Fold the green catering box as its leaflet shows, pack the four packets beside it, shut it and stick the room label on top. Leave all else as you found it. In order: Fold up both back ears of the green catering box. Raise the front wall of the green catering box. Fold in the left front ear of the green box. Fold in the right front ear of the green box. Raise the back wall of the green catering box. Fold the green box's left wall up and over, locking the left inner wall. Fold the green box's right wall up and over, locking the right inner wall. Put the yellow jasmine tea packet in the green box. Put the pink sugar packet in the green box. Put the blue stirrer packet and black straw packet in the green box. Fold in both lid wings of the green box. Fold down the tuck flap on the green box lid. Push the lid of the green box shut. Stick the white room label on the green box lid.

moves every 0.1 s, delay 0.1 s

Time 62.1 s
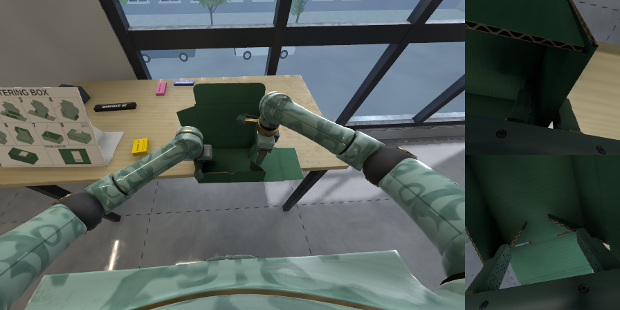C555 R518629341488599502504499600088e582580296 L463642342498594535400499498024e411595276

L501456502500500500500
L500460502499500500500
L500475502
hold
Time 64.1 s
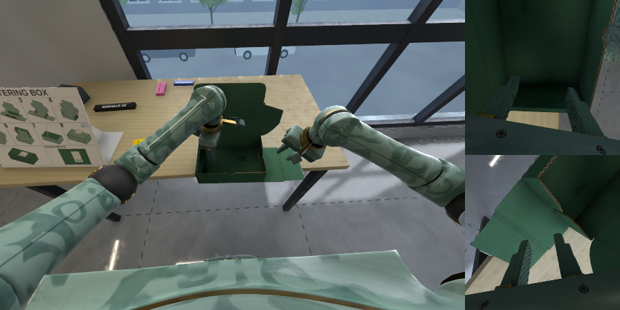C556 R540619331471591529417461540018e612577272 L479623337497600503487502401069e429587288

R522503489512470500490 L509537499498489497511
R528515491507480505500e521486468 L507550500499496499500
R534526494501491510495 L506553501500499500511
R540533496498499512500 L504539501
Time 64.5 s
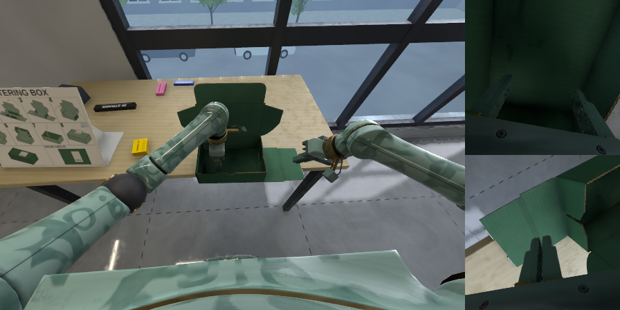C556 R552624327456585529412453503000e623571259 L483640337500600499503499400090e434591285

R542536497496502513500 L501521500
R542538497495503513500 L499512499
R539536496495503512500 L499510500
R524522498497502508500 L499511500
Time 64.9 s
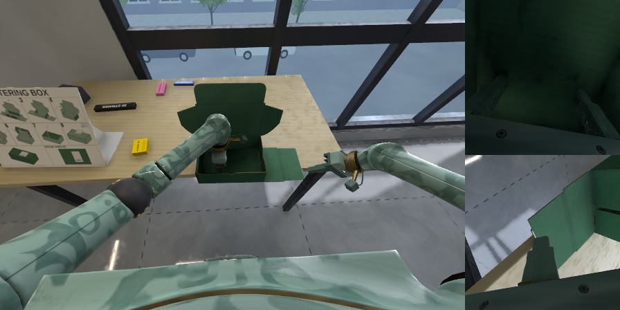C555 R570639327441576526423437509000e626569251 L484648338500600499503499400090e436593284

hold
R500501501
hold
R499504501500500500500
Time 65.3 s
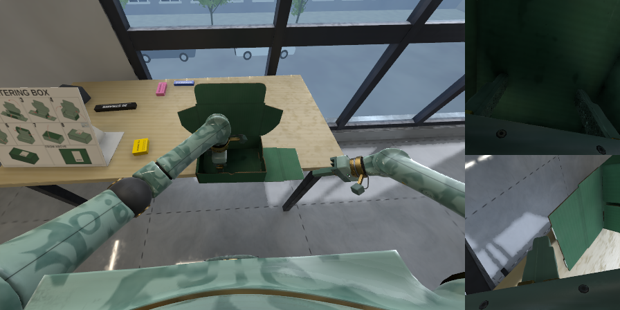C555 R574643327437574525426434511000e625572249 L484648338500600499503499400090e437593284

R496524501499499504500
R491543500498499508500
R479541500498499507500
R470527500
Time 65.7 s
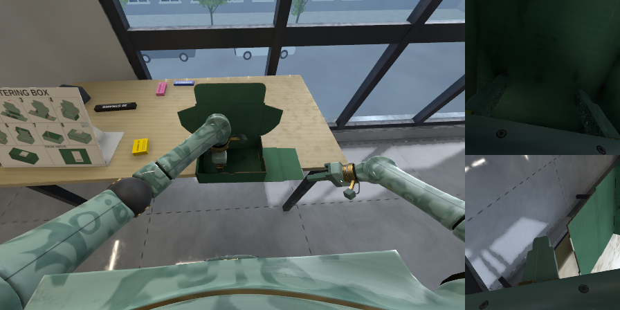C555 R571655326432569523431428512000e620580250 L483648338500600499503499400090e437593284

R476509500
R487494500500500501500
R493480501498499508500
R491469502496497516500e497504498
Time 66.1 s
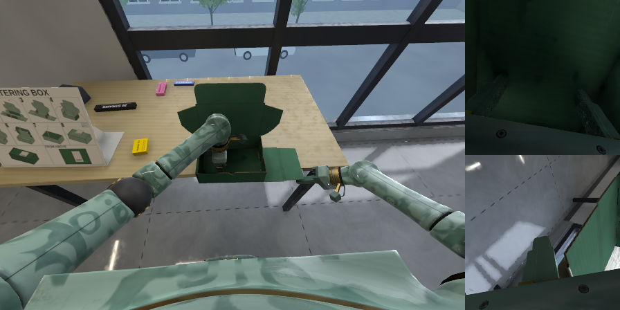C555 R562656326429567522434426511000e615586251 L484648338500600499503499400090e437593284

R487462502495495522500e490512499
R483460501496494523500e486515502
R481463507500494516500e487513503
R481467514505495506500e488511505
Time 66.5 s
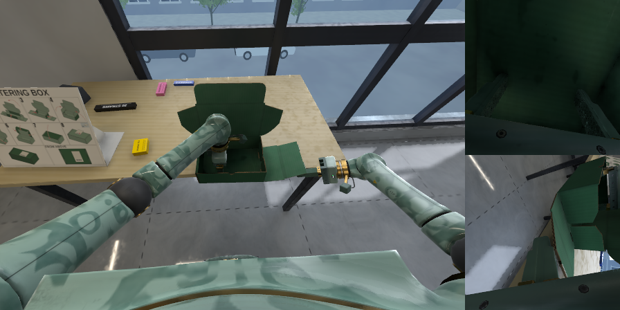C555 R556640327411544514457410511000e612590251 L484648338500600499503499400090e437593284

R484472524507497499500e486510511
R487476531507498496500e486506519
R489483534505500495500
R490488532502502494530
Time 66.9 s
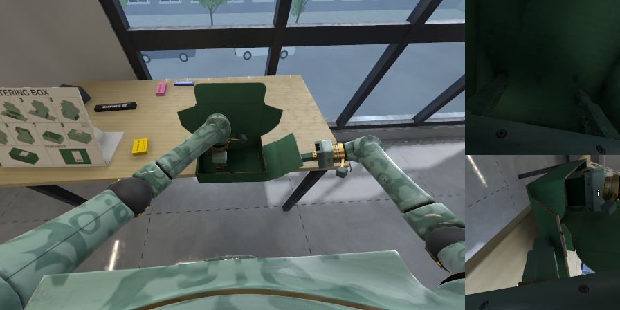C555 R550628337411544514455410500000e607594256 L484648338500600499503499400090e437593284

R487490523501503491500
R482490514502503490540
R475490507502502494531
R469492503501501498526
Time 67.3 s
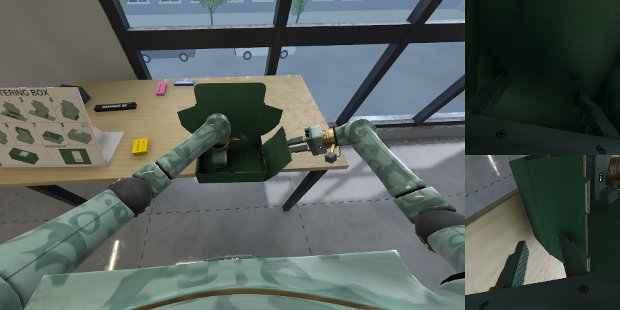C555 R543623345418555518445417500054e605592264 L484648338500600499503499400090e437593284

R466493501500501498500
R467495501500501496500
R471501501501502492500
R475507501503503488500
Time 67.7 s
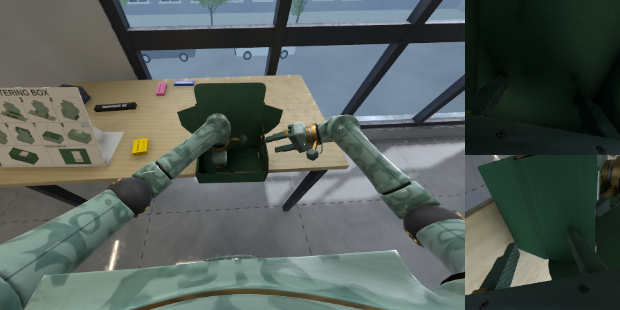C555 R529621345422559519440420500066e601593267 L484648338500600499503499400090e437593284

R478509500503503485500
R479510500503502483505
R483514501504502481500
R490518501504502479500
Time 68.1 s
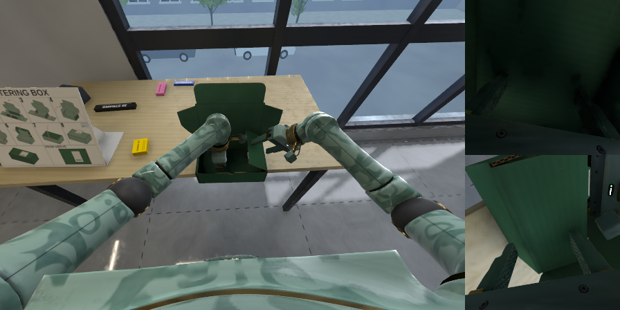C555 R520624344438574526423436499071e597594272 L483648338500600499503499400090e437593284

R495520501503502479500
R498522501503501479494
R501522501503501478500
R505518501502501477482
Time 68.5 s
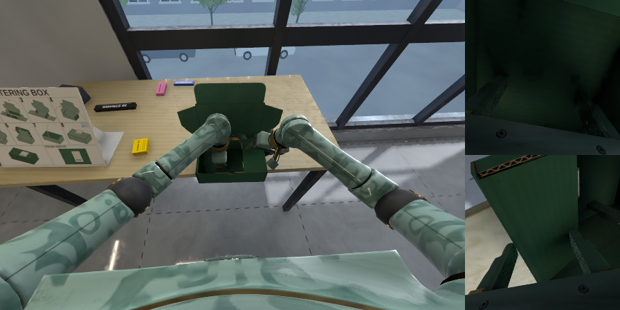C555 R518632344465588532407464499065e590594277 L484648338500600499503499400090e437593284

R507516501501500478500
R507515501501500480490
R509511502501500485485
R509509501500500491490
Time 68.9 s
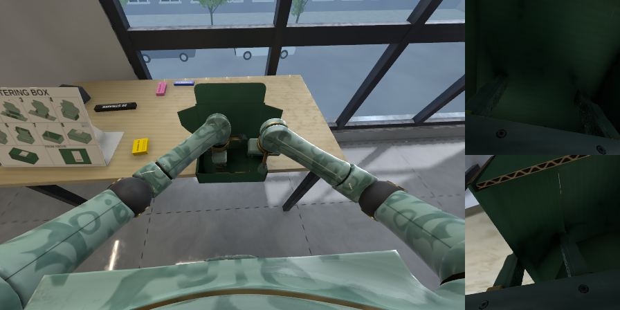C555 R521638344494594535400494499039e583595282 L484648338500600499503499400090e437593284

R510506501499500495487
R510503501499500498466
R512501502
R513500502
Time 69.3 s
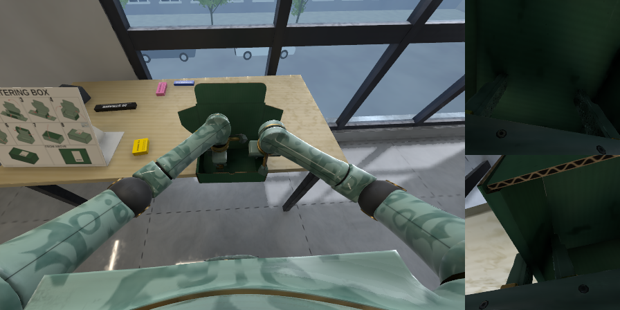C555 R523639344497594535400498498020e582594282 L484648338500600499503499400090e437593284

R511500502
hold
R503497502
R500494502
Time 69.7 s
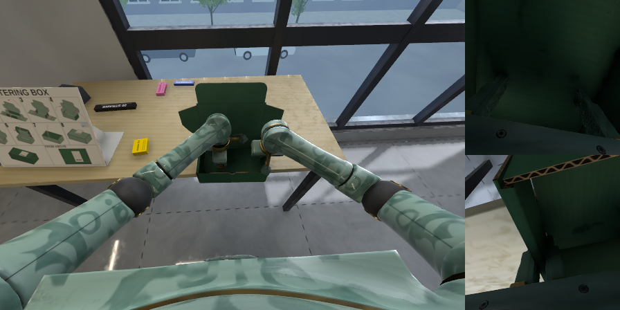C555 R525639344498594535400499498009e584594282 L484648338500600499503499400090e437593284

R500493502
hold
hold
R500497501
R500498501500501500507
